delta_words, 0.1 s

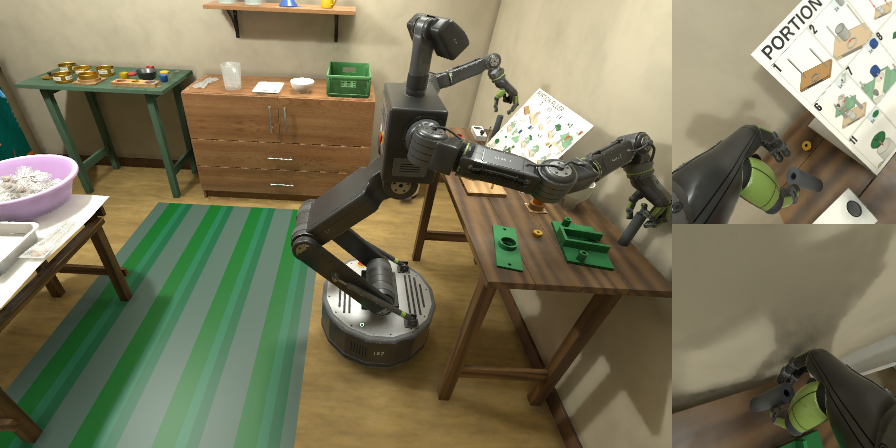R 902 581 848, 0 100 0, 67 0 -74, 30, tips 15 24 124, 23 70 125, 6 69 125, -10 40 66, -21 39 60. L 786 539 1640, 0 100 0, -95 0 31, 40, tips 15 -20 124, 24 -74 125, 7 -74 125, -10 -40 66, -21 -39 59. Base. Camera 1476, 2 60 80, 100 -3 0

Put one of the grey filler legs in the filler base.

R right 0 close 7t500502500i500496500m500495500r500500500l500500500 L right 0t500500500i500501500m500501500r500500499l500501500 B500500500
